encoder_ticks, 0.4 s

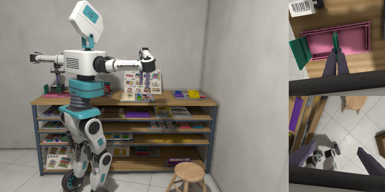R joints 102 76 -85 124 -78 102 -102, 348 -330 239, 0 0 -100, -48 -88 0, 128. L joints 88 125 -94 99 -90 85 18, 144 654 126, -1 0 -100, 69 -72 -1, 5. Torso joints 384. Base. Camera -847 -1344 565, 74 62 -26, 65 -76 2
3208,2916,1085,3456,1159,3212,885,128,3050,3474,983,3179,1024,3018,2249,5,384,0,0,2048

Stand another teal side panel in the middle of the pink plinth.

3208,2916,1085,3456,1159,3212,885,128,3049,3467,947,3175,1019,2980,2253,0,384,0,0,2048
